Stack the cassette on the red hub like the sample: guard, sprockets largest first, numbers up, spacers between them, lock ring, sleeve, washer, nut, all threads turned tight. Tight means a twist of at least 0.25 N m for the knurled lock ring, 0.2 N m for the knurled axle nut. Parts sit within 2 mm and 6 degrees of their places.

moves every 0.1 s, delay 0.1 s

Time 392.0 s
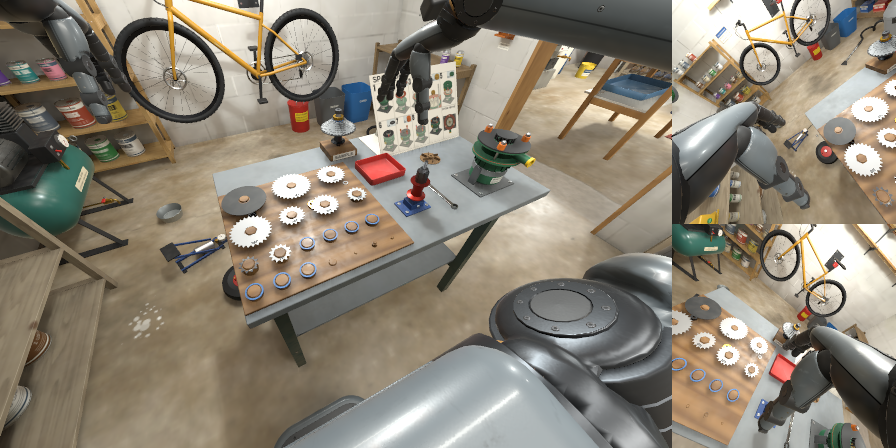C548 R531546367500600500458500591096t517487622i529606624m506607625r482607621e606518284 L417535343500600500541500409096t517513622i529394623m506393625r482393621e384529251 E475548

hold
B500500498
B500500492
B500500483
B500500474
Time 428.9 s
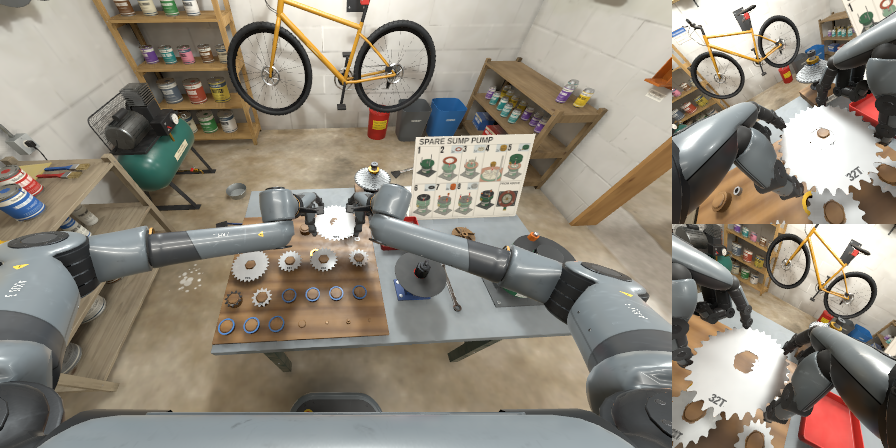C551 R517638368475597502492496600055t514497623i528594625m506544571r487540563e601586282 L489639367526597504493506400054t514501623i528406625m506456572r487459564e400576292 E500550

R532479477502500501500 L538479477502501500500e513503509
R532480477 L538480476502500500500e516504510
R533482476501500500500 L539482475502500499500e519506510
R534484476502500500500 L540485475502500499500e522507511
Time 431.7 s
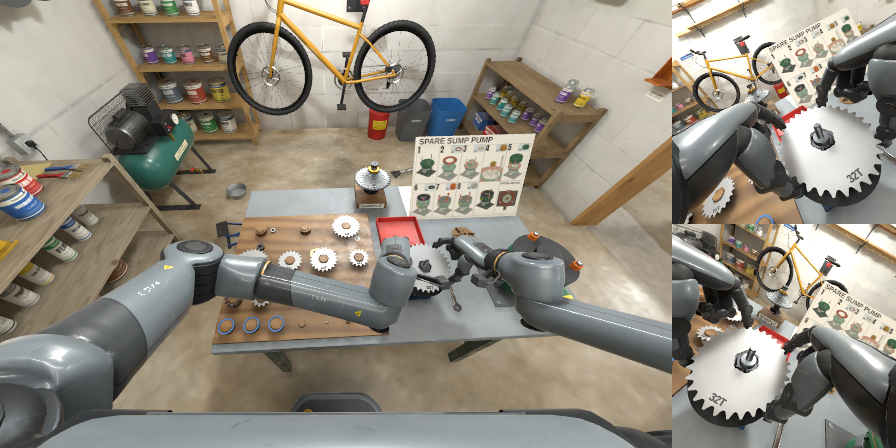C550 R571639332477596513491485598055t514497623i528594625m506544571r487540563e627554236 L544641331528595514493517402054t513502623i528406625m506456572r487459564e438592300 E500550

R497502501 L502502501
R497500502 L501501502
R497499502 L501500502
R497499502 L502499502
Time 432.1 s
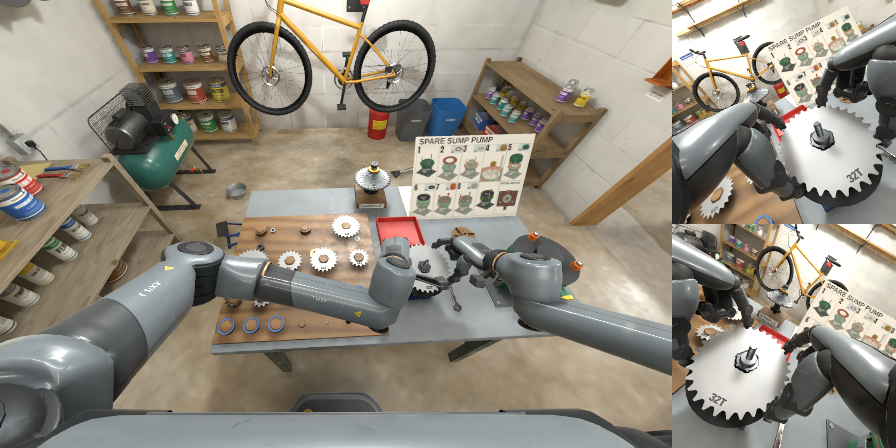C551 R571640333477596513491485598055t514497623i528594625m506544571r487540563e627555237 L544642332527595514493517402054t513502623i528406625m506456571r487459563e438592299 E500550

R497499502 L502499502
R496500502497500500500 L501500502497500500500
R497501502494500500500 L501501502494500499500
R497501502493500500500 L501502502493500499500e501496502
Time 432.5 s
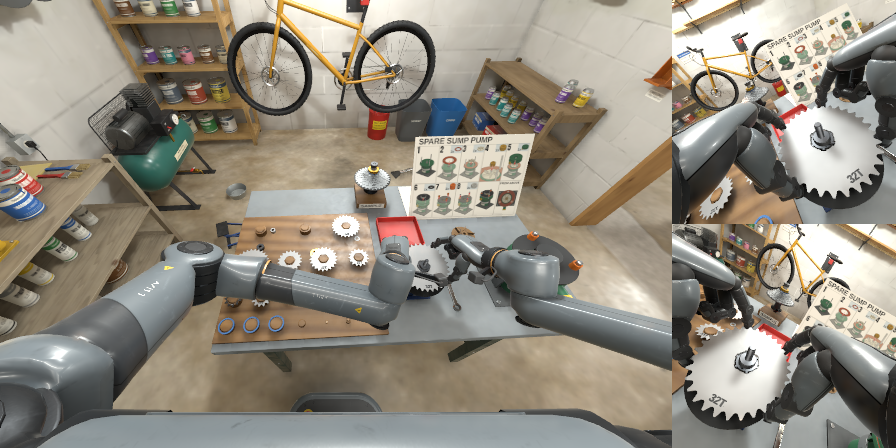C550 R571641334477597509491489599055t514497623i528594625m506544571r487540563e627553241 L544642333528596510493513401055t513503623i528407626m506456571r487459563e438592300 E500550

R497501502492500500500 L501502502493499500500
R497501502492500500500 L501502501492499500500
R497502500493500500500 L501502500492500500500t504495501i500501500
R497502499494500501500 L501503500494500500500
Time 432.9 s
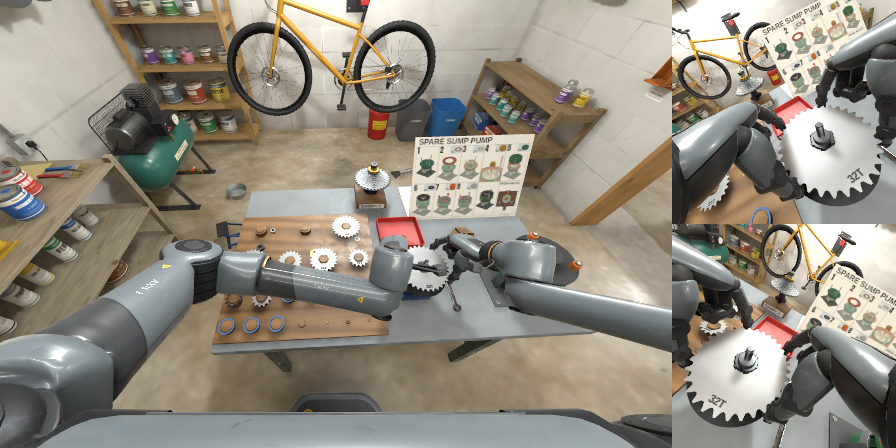C550 R571642333477597498490500600055t514497623i528594625m506544571r487540563e627550246 L544644332528596499493501400055t513502623i528407625m506456571r487459563e438592300 E500550

R497502499 L501503499
R497501499499500500500 L501501499499500500500i500502500
hold
hold
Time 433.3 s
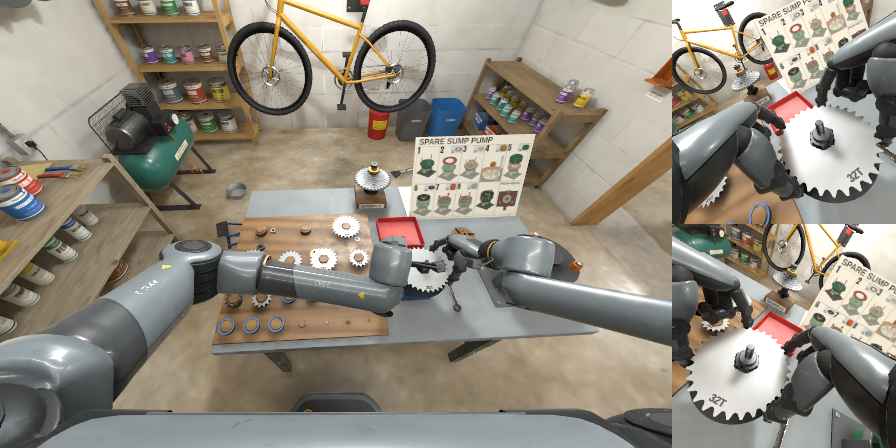C551 R571643333477597495491503599055t514497623i528594625m506544571r487540563e626550246 L544645332527596497493498400054t513502623i528407625m506456571r487459563e438592300 E500550

R497501500 L501502500
R497504500 L501504500i500501500
R497505499 L501505500t503497501
R497504499 L501504499m500500501r500500501
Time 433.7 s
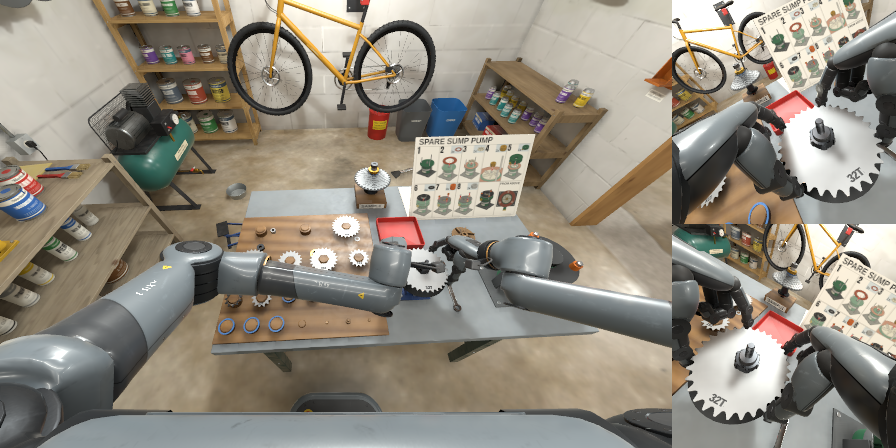C551 R571645333477597495490503599055t514497623i528594625m506544571r487540563e626551247 L544646332527596497493498400054t513502623i528407625m506456571r487459563e438592299 E500550

R498502500 L500502499
R499500500 L499500500
R500499500 L498500500t503496501i500502500
R501499501 L497500501t503496501
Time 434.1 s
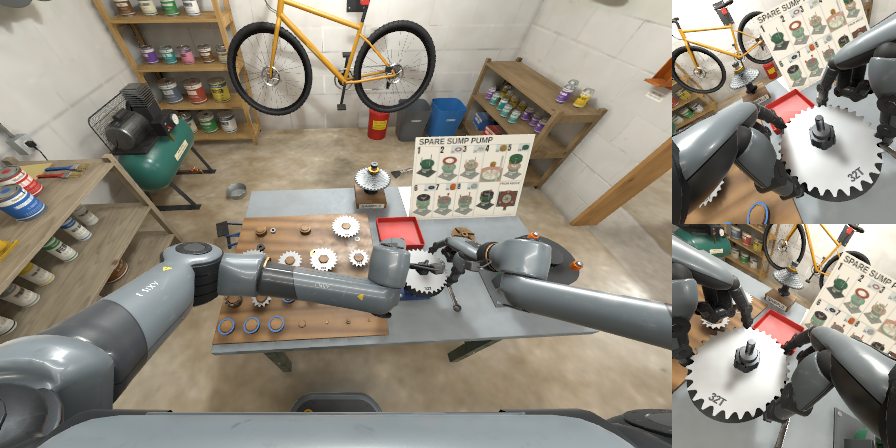C551 R571646333476597495490503599055t515498623i528594625m506544571r487540563e626552247 L544647332527596497493498400053t514501623i528407625m506456572r487459564e438593299 E500550

R502499501 L497499501
R503499501 L496499501
R504499501 L495499501t501499500
R506496501 L494497501
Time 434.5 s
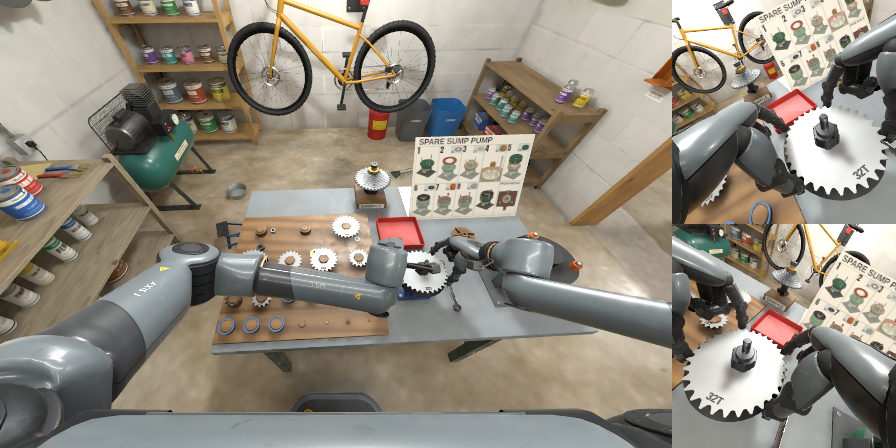C551 R573645333476597495490503599051t517500624i528592626m506544571r487540563e627551246 L542647332528596497493499400050t516499624i528408625m506456572r487459564e436592299 E500550

R506488501t500501500 L495489501t501502500i500499500m500500503r500501503e494494504
R504483501 L496483501e495492505
R502487500t499499499i500501499m500500504r500500503 L498487500e497494503
Rt499501500i500499500m500500503r500500502
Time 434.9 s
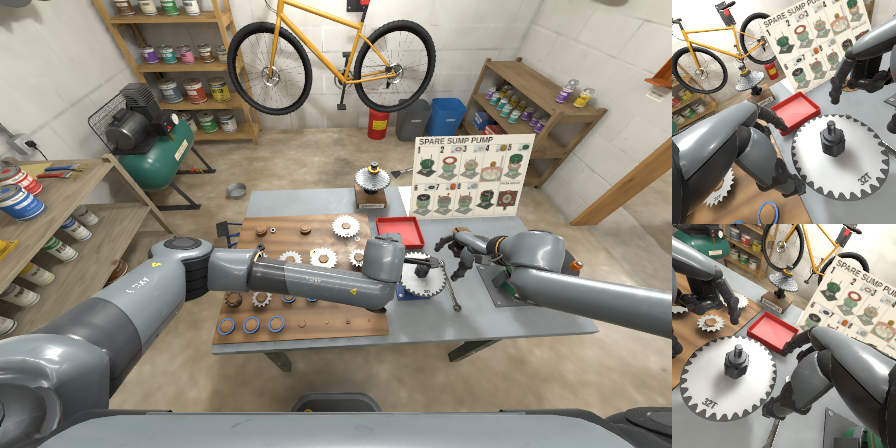C551 R575640334476597495490503599050t517501624i528592625m506544572r487540564e626546246 L541642333528596497493498400052t517501624i528408625m506456575r487460567e435590300 E500550

Rt499499500i500501500m500500503r500500503
Rt500499500i500501500
R500499500 L500499500t500498500i500503500
R499498500 L500498500t500494497i500508492
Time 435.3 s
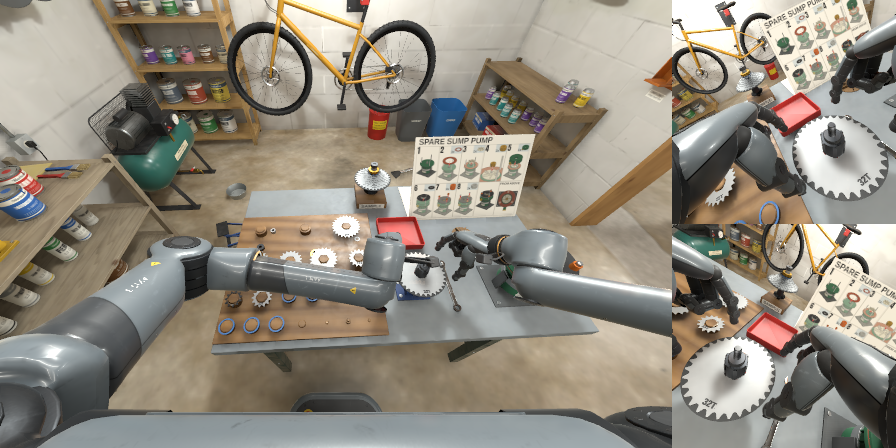C551 R575640334476597495490503599052t517500624i528593625m506544575r487540567e626545246 L540642333527596497493498400052t517501624i528408625m506456575r487460567e434590300 E500550

Lt500490491i499512487
R500499500 Lt500488486i499509486
Lt500495491i500503493
R500500500 Lt500497494i500501497
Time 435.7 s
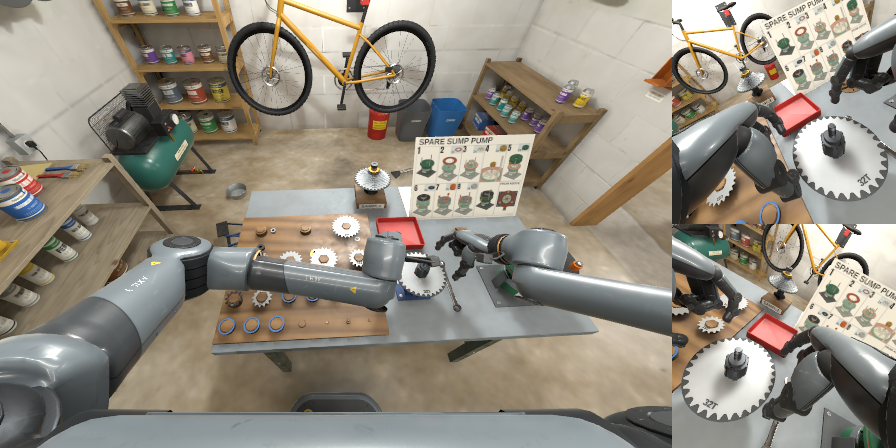C551 R575639334476597495490503599052t517500624i528593625m506544575r487540567e626545246 L541641333527596497493498400033t517488612i527421611m506456575r487460567e435590300 E500550

Lt500499501i500502499
Lt500499498i500501500
Lt500497500i500503500m500500499r500500499
Lt500495499i500505499m500500497r500500497
Lt500500499i500499500m500500501r500499500
Lt500501498i500497500m500500501r500500501
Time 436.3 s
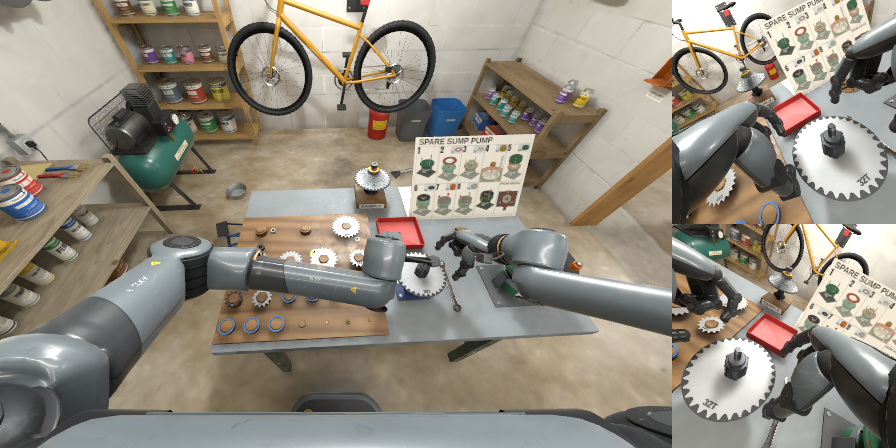C551 R574640334476597495490503599052t517500624i528593625m506544575r487540567e626545246 L541641333527596497493498400027t517484611i527425610m506456573r487460565e435590300 E500550

Lm500500502
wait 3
R500499499
hold
hold
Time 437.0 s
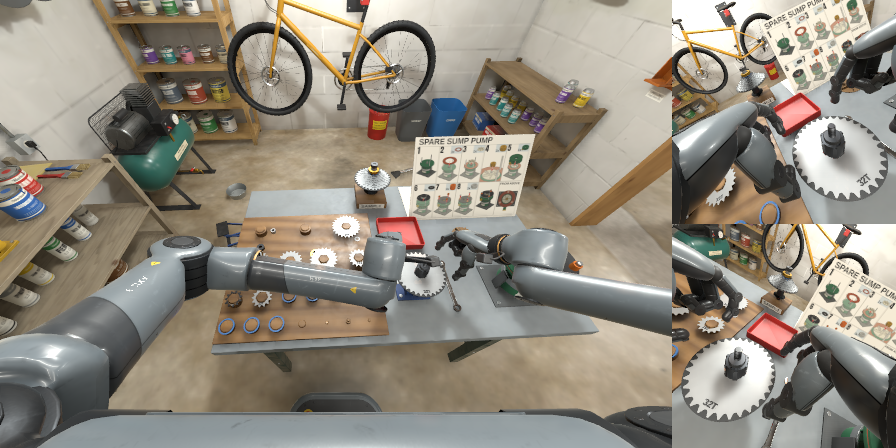C551 R574639334476597495490503599052t517500624i528593625m506544575r487540567e626545246 L541641333527596497493498400031t517486609i527421610m506456575r487460567e435590300 E500550

R500489500 L499492500
R501478501 L499483500
R502471502 L499477499
R505470504 L498475499
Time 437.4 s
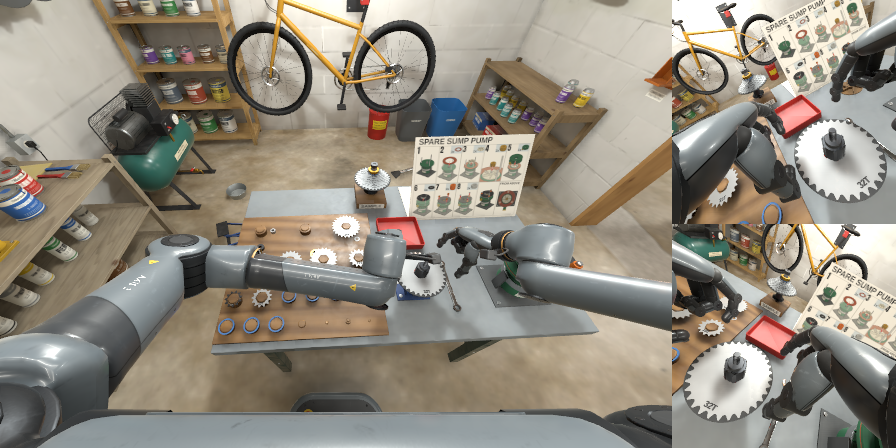C551 R575633334476597495490503599052t517500624i528593625m506544575r487540567e625538244 L540636333527596497493498400031t517486609i527421610m506456575r487460567e434588301 E500550

R516479513501496499500 L495476498e494490505
R527489521502491498500 L489479496500501501500
R526496520502486497500 L478489494500503502500
R517499514502483496500 L470500491501504503500
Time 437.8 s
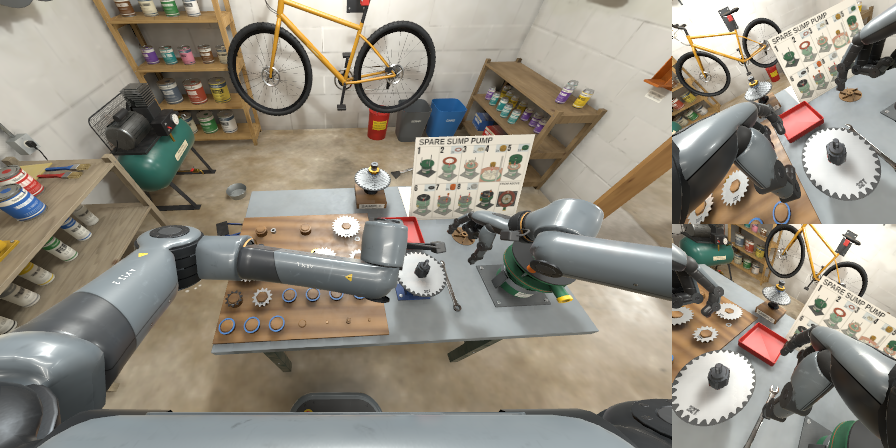C550 R583625340479598495482501598052t517500624i528593625m506544575r487540567e625535246 L537627331527596497492499400031t517486609i527421610m506456575r487460567e428585302 E500550

R507498508503482495500 L469511490501506504500
R502498503504482495500 L474521491501508505500e476496493
R501499501504482496500 L481530493502510507500
R502500501503482496500 L488536496503512508500
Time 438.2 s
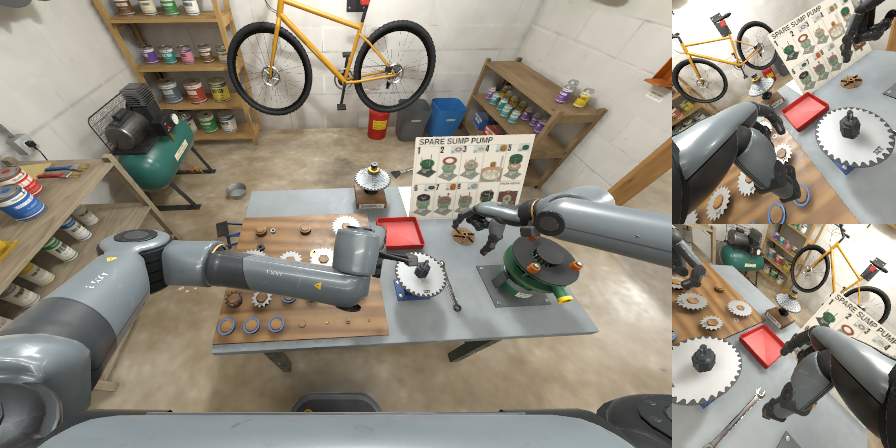C550 R587625343487599495456499590052t517500624i528593625m506544575r487540567e625538248 L524633328520598497482500402031t517486609i527421610m506456575r487460567e418584299 E500550

R502500501503482495500 L493540498502512508500
R501500501503482495500 L493541498502511508500e500504498
R500499500503482496500 L492539497502510507500e501504499
R499498500503483496500 L492534497502510506500e502505498
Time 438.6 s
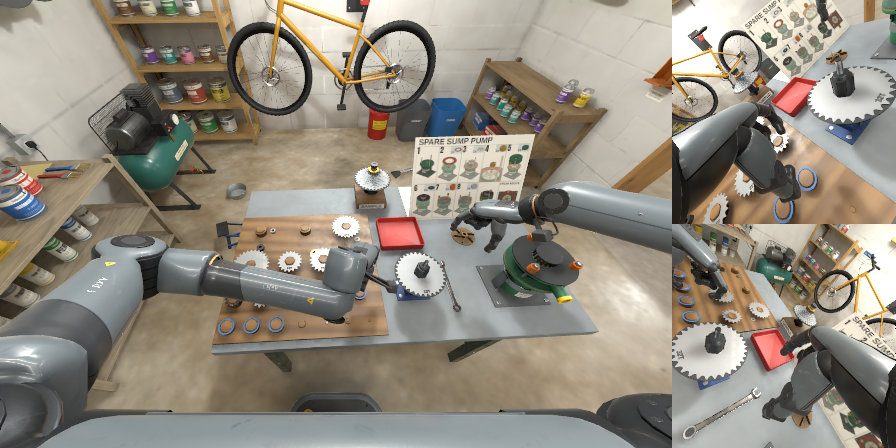C551 R587625344495600497433499574052t517500624i528593625m506544575r487540567e625540250 L520651326507600498465501406031t517486609i527421610m506456575r487460567e417586298 E500550

R499499500502487496500 L494528497502508505500e502504498
R500500500501490497500 L496521498501506504500
R500500500501494499500 L498511499
R500500500
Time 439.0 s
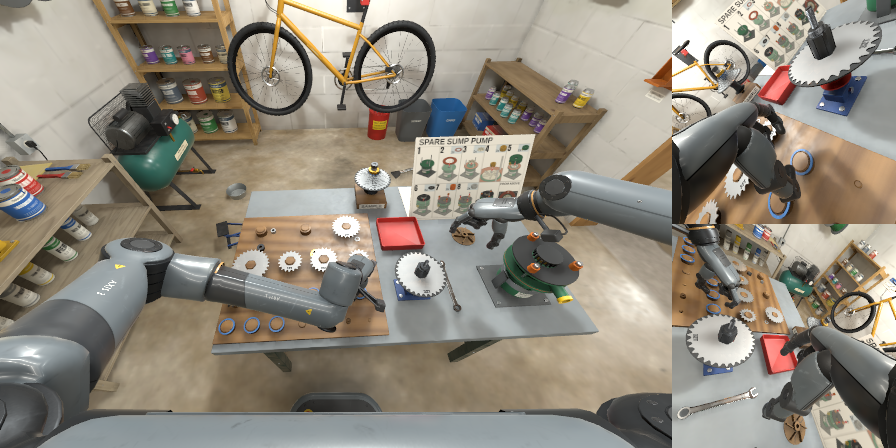C551 R588625344500600500421500561052t517500624i528593625m506544575r487540567e625542252 L517662326500600500455500411031t517486609i527421610m506456575r487460567e419588297 E500550

L500500500500500500500
hold
L500501500
L500508499
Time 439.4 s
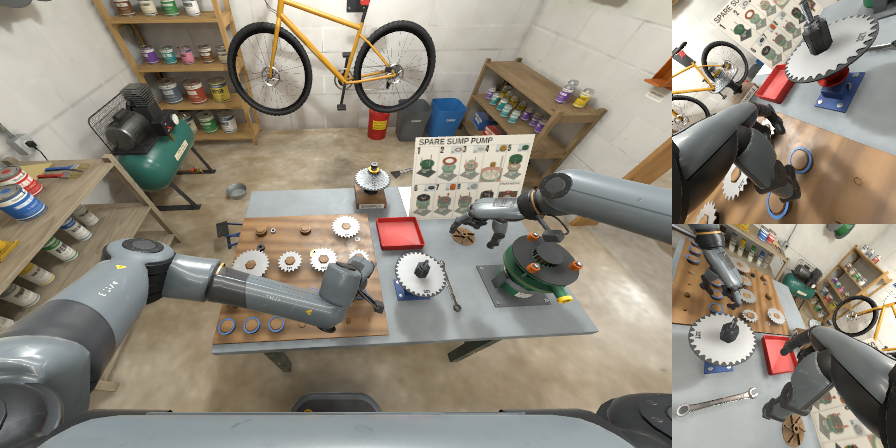C551 R588625344500600500420500560052t517500624i528593625m506544575r487540567e625542252 L517662326500600500454500411031t517486609i527421610m506456575r487460567e419588297 E500550

L499515499
L499516499
L499514499
L499512499
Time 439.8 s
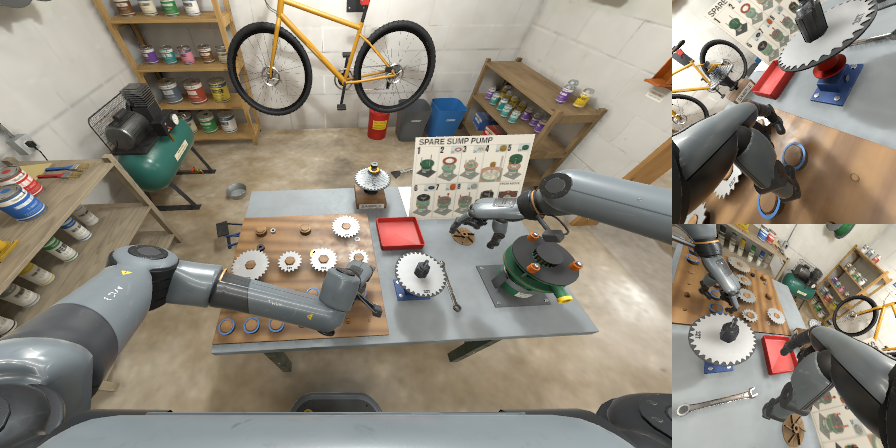C551 R587625344500600500420500560052t517500624i528593625m506544575r487540567e625541252 L517669325500600499455499411031t517486609i527421610m506456575r487460567e420591295 E500550

L499509500
L499508500
L500507500
L500504500
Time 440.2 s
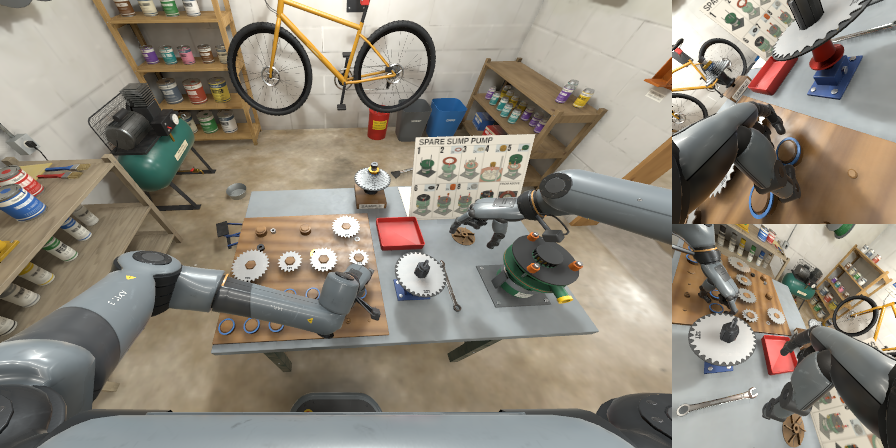C551 R587625344500600500420500560052t517500624i528593625m506544575r487540567e625541252 L517673325500600500455500411031t517486609i527421610m506456575r487460567e420593294 E500550

hold
hold
L500500500t500495499i500505499
hold
Lt500496499
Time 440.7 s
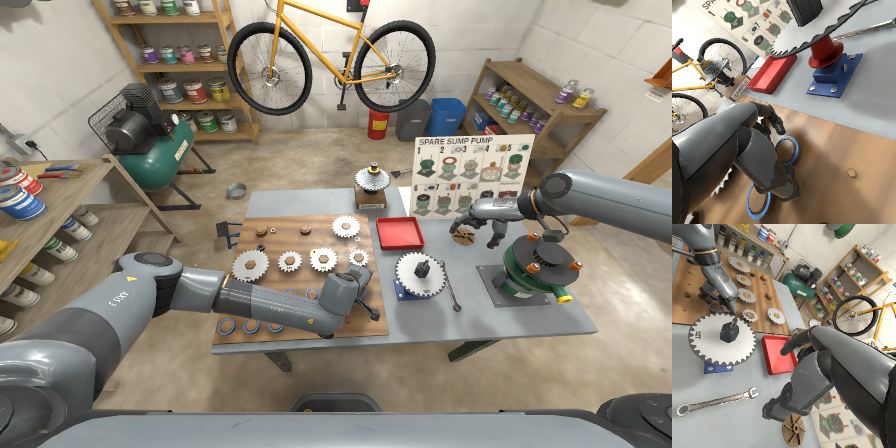C551 R588625344500600500420500560052t517500624i528593625m506544575r487540567e625541252 L517673325500600500455500411026t517483608i527425609m506456575r487460567e420593294 E500550

Lt500496499i500505499
Li500505500
Lt499500500i500505500
Lt500501500i500501500
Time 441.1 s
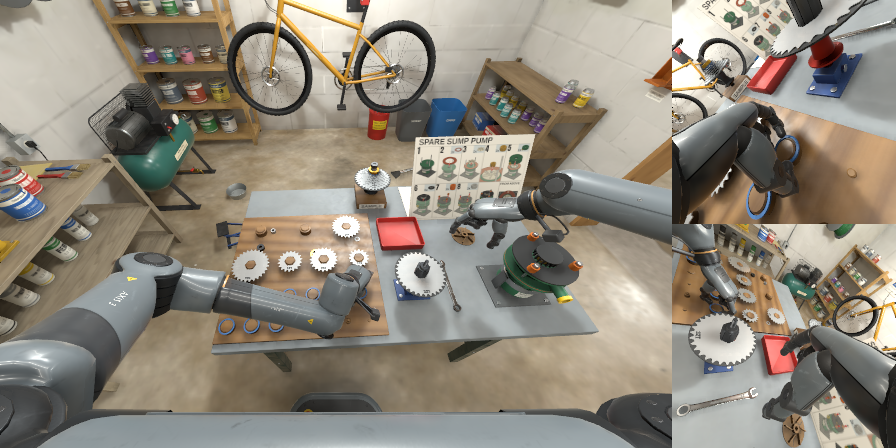C551 R588625344500600500420500560052t517500624i528593625m506544575r487540567e625542252 L517673325500600500455500411021t517481608i526429609m506456575r487460567e420593294 E500550

Lt501498500i500502499m500500498r500500499
Lt501496499m500500497r500500497
Lt501495499i500504499
Lm500500497r500500497
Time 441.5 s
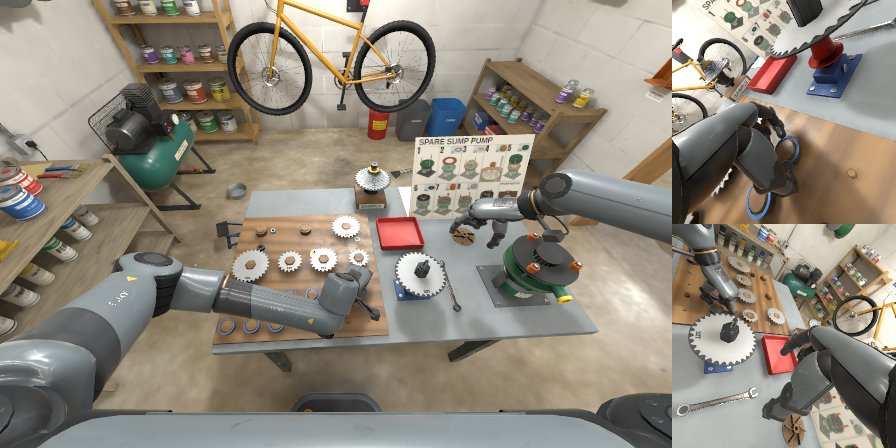C550 R588625344500600500420500560052t517500624i528593625m506544575r487540567e625542252 L517673325500600500455500411021t517480608i526429609m506456572r487460564e420593294 E500550

Lm500500497r500500497
Lm500500497
L500499500t500495499i499505498m500500497r500499498
L500495500e499496503
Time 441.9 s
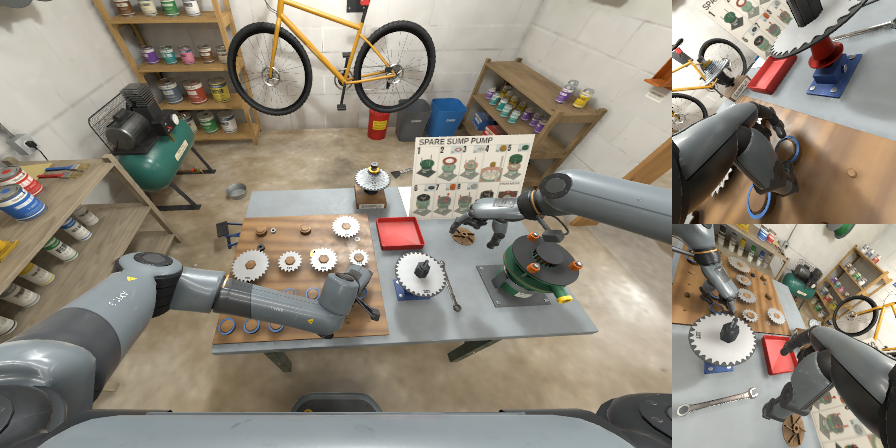C551 R587625344500600500420500560052t517500624i528593625m506544575r487540567e625542252 L517673325500600500455500411021t517480608i526429609m506456569r487460561e420593294 E500550

L500490500t500494499i499507498m500500497r500499498e498493505
L500486500
L502481500500501500500t501493498m500500497r500499497
L504474500501502500500
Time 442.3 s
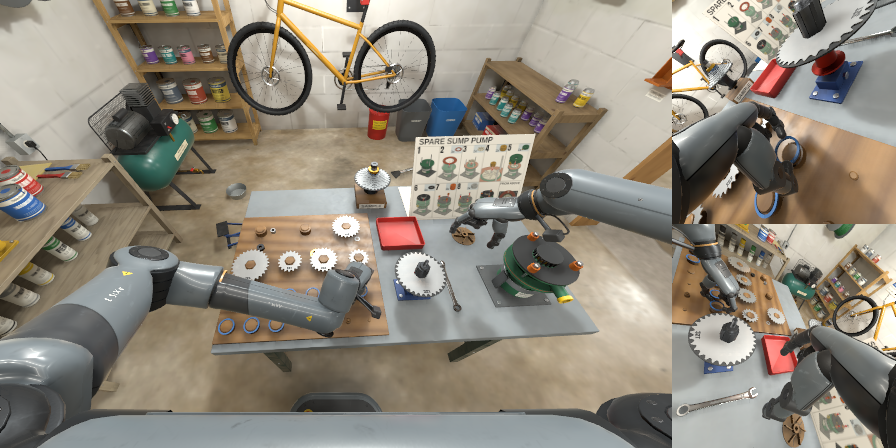C551 R587625344500600500420500560052t517500624i528593625m506544575r487540567e625541252 L517667325500600500454500411020t517480608i526430609m506456566r487458559e419590296 E500550

L510466501502504499500e499485509
L516459502502507498500m500499499r500499498e502480513
L521455502502509498500e505478514
L523453502503510498500e507478514
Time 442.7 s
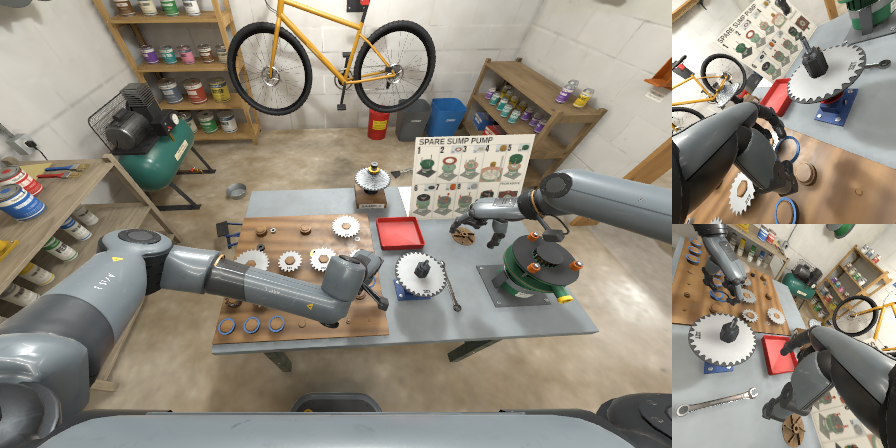C551 R587625344500600500420500560052t517500624i528593625m506544575r487540567e625541252 L523650326503600503446504416021t517480608i526429610m506455564r486457556e420582301 E500550

L527453502504511498500e510478514
L531456503504511497500e515479514
L539465504503510497500e524483514
L546478506502508498500e535491512
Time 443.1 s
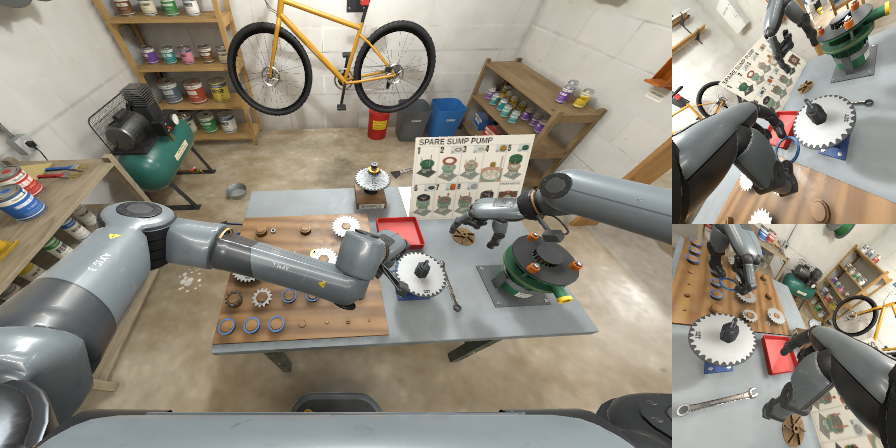C550 R588625344500600500420500560052t517500624i528593625m506544575r487540567e625541252 L538631328507599508433511426021t517480608i526429610m506455564r486457556e427573307 E500550

L548489506501506499500e539498508
L543499505501505499500e537501504
L532507503502504499500e528503501
L518514502
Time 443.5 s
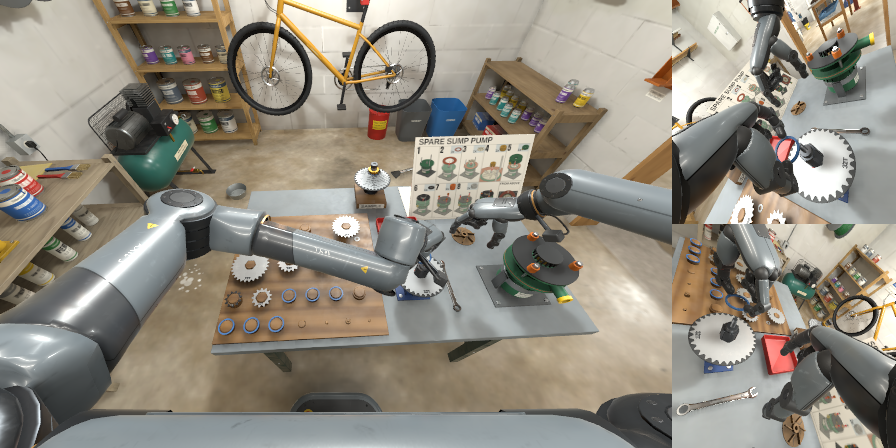C551 R587625344500600500420500560052t517500624i528593625m506544575r487540567e625541252 L556630329509599509427513432021t517480608i526429610m506455564r486457556e442573309 E500550

L507520501
L502522500
L500518500500500499500
hold
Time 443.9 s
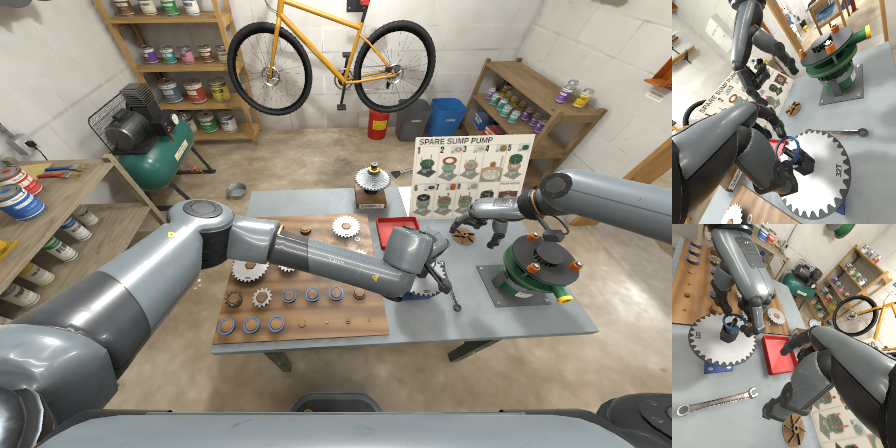C551 R588625344500600500420500560052t517500624i528593625m506544575r487540567e625541252 L558638330510599509427513433021t517480608i526429610m506455564r486457556e446578308 E500550

hold
L499500500
hold
hold
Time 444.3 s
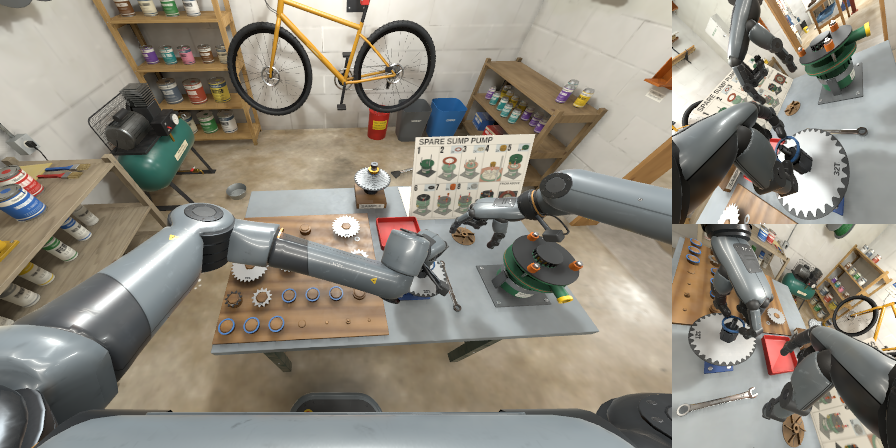C551 R587625344500600500420500560052t517500624i528593625m506544575r487540567e625541252 L558638330510599509427514433021t517480608i526429610m506455564r486457556e445578307 E500550

L499503500501500499500
L498506499
L498507499502500499500
L498506499502500499500
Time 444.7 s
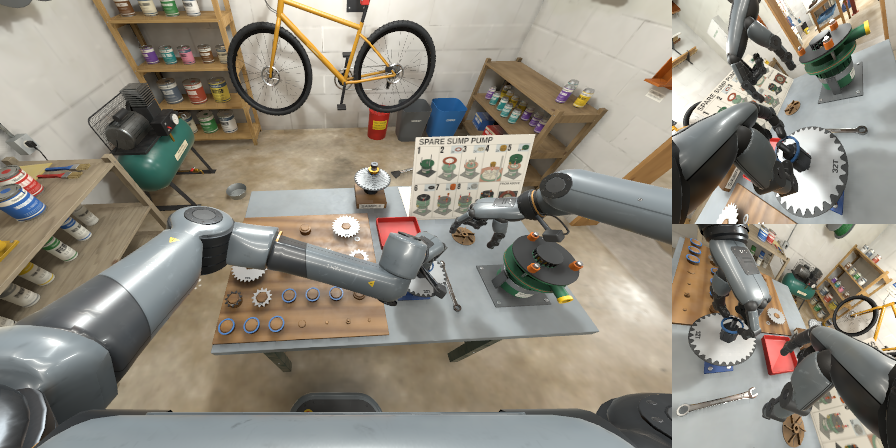C551 R587625344500600500420500560052t517500624i528593625m506544575r487540567e625541252 L557641330511599511428516433021t517480608i526429610m506455564r486457556e445580307 E500550

L499505499
L499504500
L500503500
L500502500
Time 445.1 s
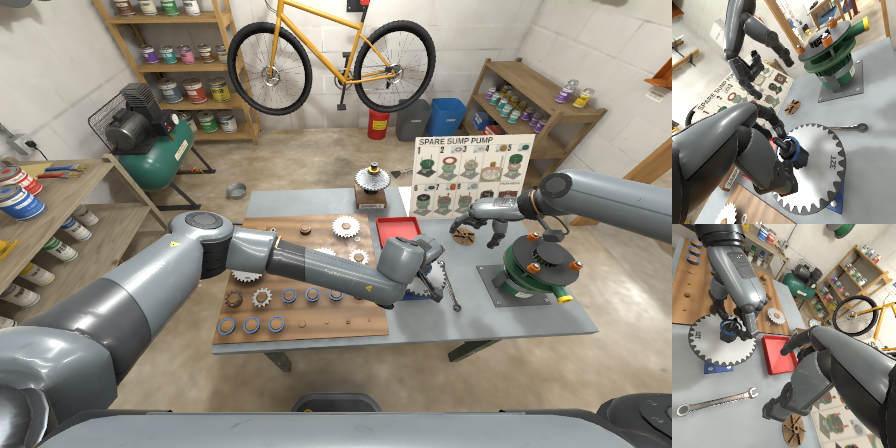C551 R587625344500600500420500560052t517500624i528593625m506544575r487540567e625541252 L557642330512599512428517433021t517480608i526429610m506455564r486457556e444581306 E500550

L501501501
L501501501
L501501501499500501500
L501501501498500502500
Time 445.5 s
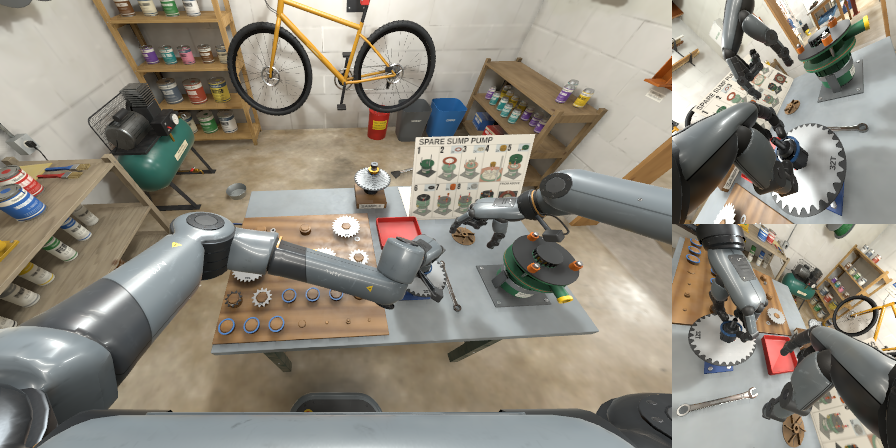C551 R587625344500600500420500560052t517500624i528593625m506544575r487540567e625541252 L558643330511599511428516433021t517480608i526429610m506455564r486457556e445581306 E500550

L501501501497500503500
L501501501496500504500
L501501501496500505500
L500502501496500505500e509489504
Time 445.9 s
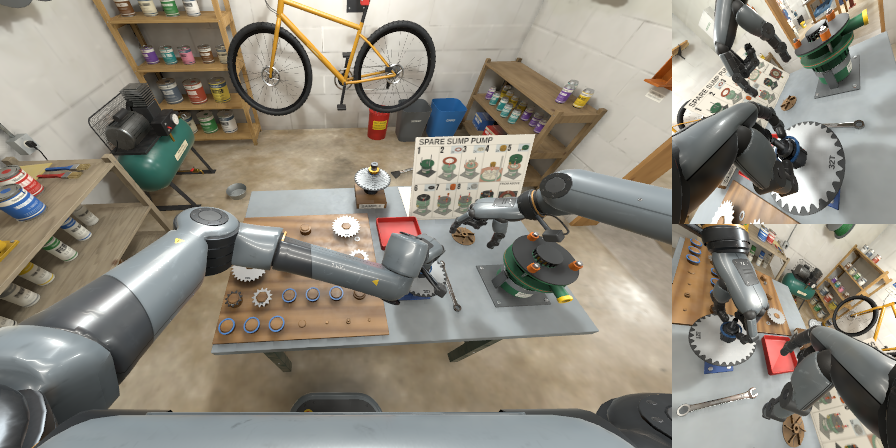C550 R588625344500600500420500560052t517500624i528593625m506544575r487540567e625541252 L558644330505600506427508432021t517480608i526429610m506455564r486457556e448579307 E500550

L500503501497500503500
L500504500498500502500
hold
L500501500
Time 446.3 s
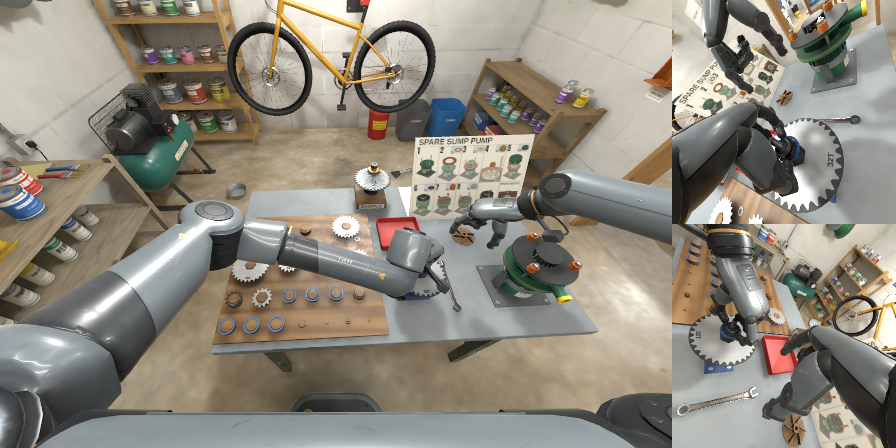C551 R587625344500600500420500560052t517500624i528593625m506544575r487540567e625542252 L558645330502600503427503432021t517480608i526429610m506455564r486457556e450577308 E500550

hold
hold
L500503500
L500506500
L500508500
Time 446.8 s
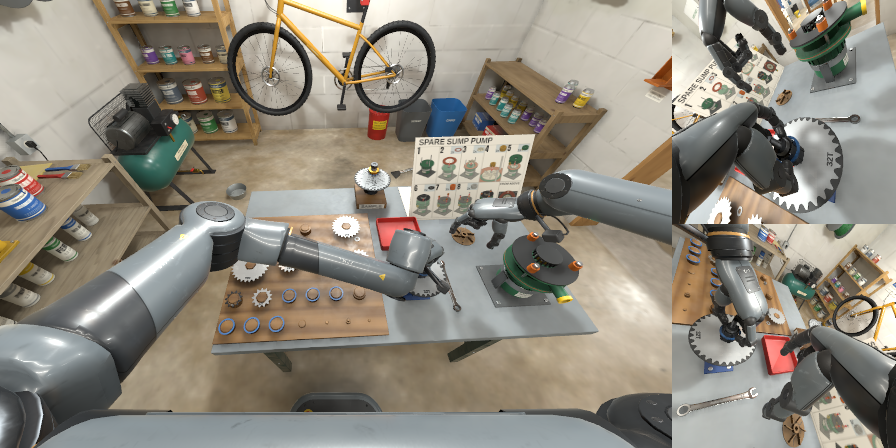C551 R587625344500600500420500560052t517500624i528593625m506544575r487540567e625542252 L558647330502600502427503432021t517480608i526429610m506455564r486457556e450578307 E500550

L499507500
L499504500
hold
hold
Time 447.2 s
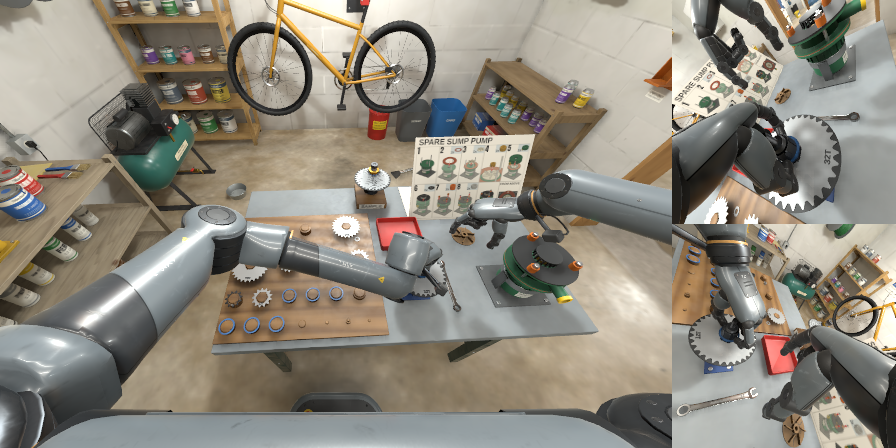C550 R588625344500600500420500560052t517500624i528593625m506544575r487540567e625542252 L558648330502600503427503432021t517480608i526429610m506455563r486457556e450579307 E500550

Lt501497499i500504498
L500501500t500499500i500501500
Lt500501500i500499500
Lt499502500i500498500
Lt500503500i500497500
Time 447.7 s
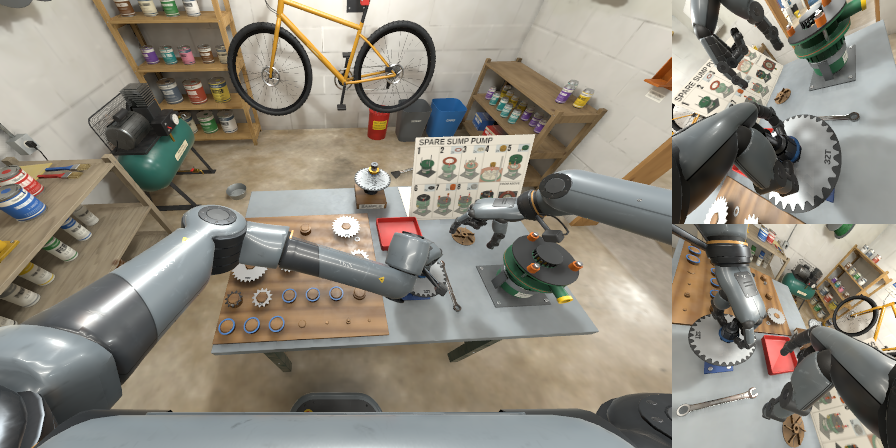C551 R588625344500600500420500560052t517500624i528593625m506544575r487540567e625542252 L558648330502600503427503432022t517480608i526429610m506455563r486457556e450579307 E500550

Lt500504500i500496500
Lt500508504i501491503m500501505r500502504
Lt500508507i501489508r500503506
Li501492506m500501510r500502507
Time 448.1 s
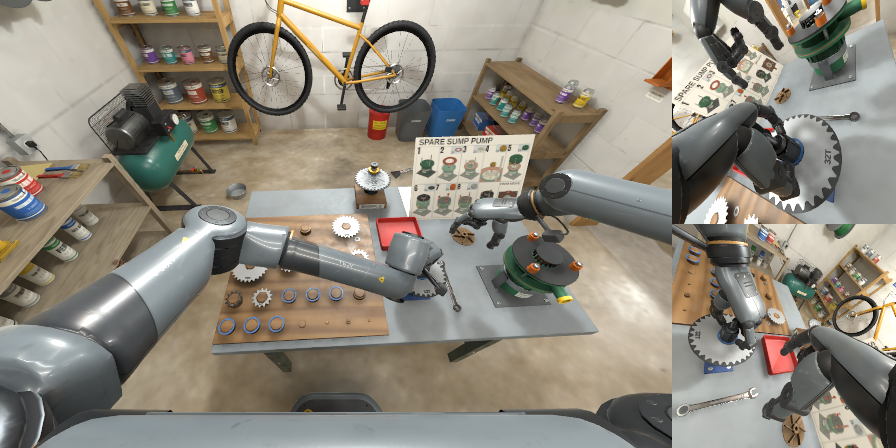C551 R588625344500600500420500560052t517500624i528593625m506544575r487540567e625542252 L558648330502600503427503432031t517487610i527422612m506456565r487458558e450579307 E500550

Lt500503504m500499509r500501506
Lm500499509r500500504
Lm500499508r500500503
Lm500499508
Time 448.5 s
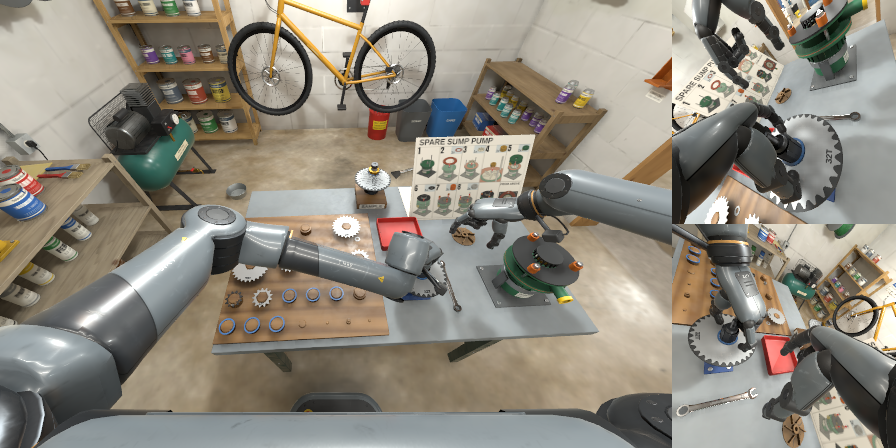C551 R588625344500600500420500560052t517500624i528593625m506544575r487540567e625542252 L558648330502600503427503432038t517491616i527416616m506456573r487460565e450579307 E500550

Lm500498508
L501498499
L502491499
L502484500m500499504
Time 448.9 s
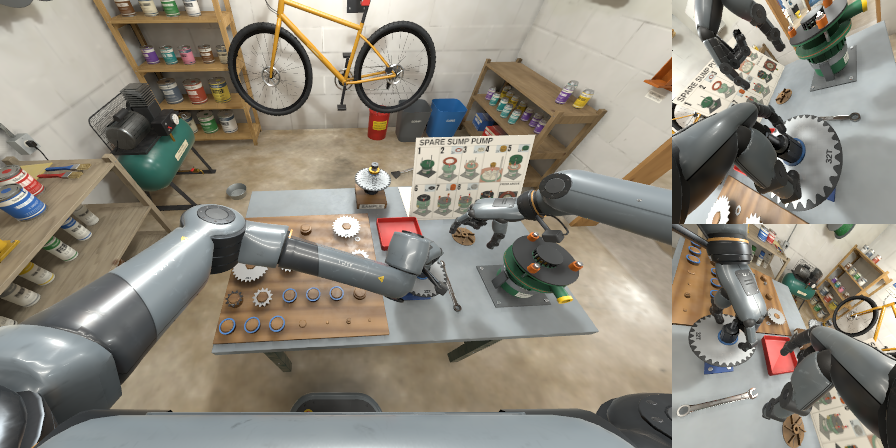C550 R588625344500600500420500560052t517500624i528593625m506544575r487540567e625542252 L557647330502600503427503432039t517491616i527416616m506456579r487460566e450578307 E500550

L501478500m500500499
L500476499m500501495e498485506
L499476499m500501494
L499478500
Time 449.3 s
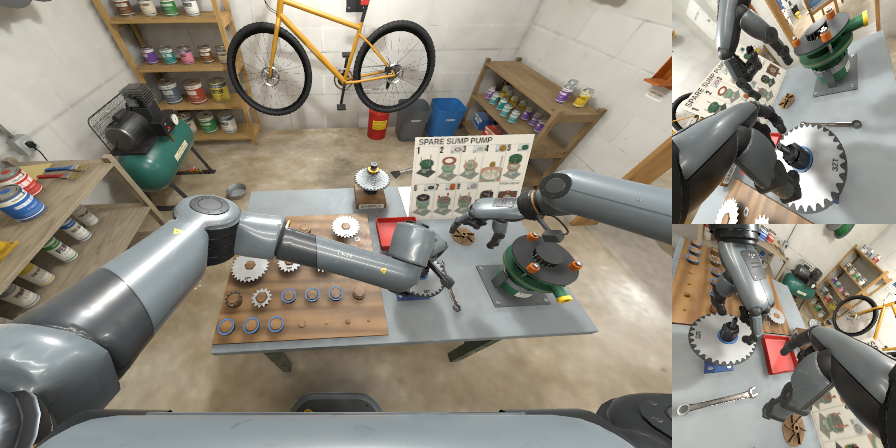C550 R587625344500600500420499560052t517500624i528593625m506544575r487540567e625541252 L558637330502600503427503432039t517491616i527416616m506455578r487460566e448572310 E500550

L500479500
L501484500
L500493500
hold
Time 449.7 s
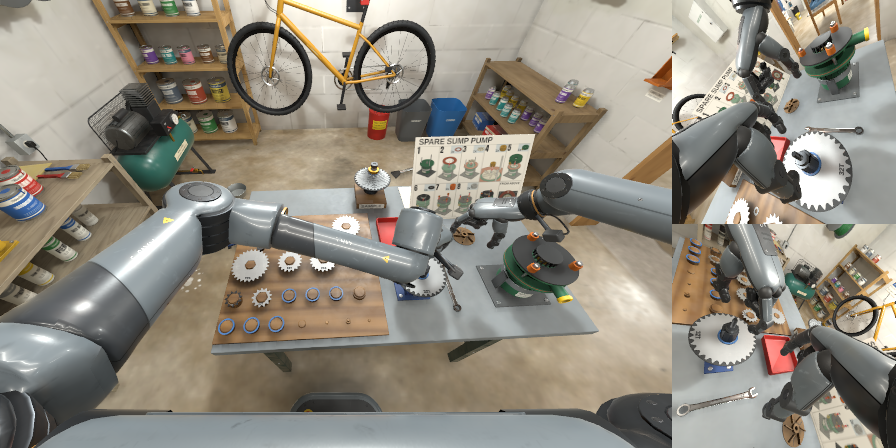C551 R587625344500600500420500560052t517500624i528593625m506544575r487540567e625541252 L558630330502600503427503432039t517491616i527416616m506456575r487460566e448569310 E500550

hold
hold
R487500501499502500500t500502500i500498500 L490495502500498499500t500504505i500494508
R474500501499504501500t500507501i499494501m500500499r500500499 L478491503499497499500t500507507i500496508
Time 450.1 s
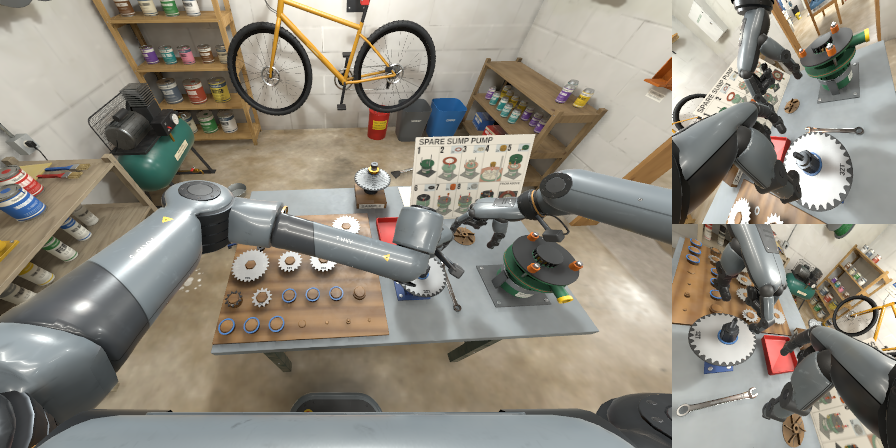C551 R585625344500600500421500561051t517500624i528593625m506544575r487540567e625542252 L556629330502600503427503431040t517492617i527414619m506456575r487460566e446569311 E500550

R461500502499506501500t500502500i500498500m500501500r500500499 L464493505499496499500e466495500
R453499503499507502500t500499500i500501500m500500501r500500501 L454498506498494498500t500503503i500498502e458497497
R449500503499508502500m500500501r500500501 L450500507498493498500e454498493
R448502503499508502500 L449501508498493498500t500501501e453498489
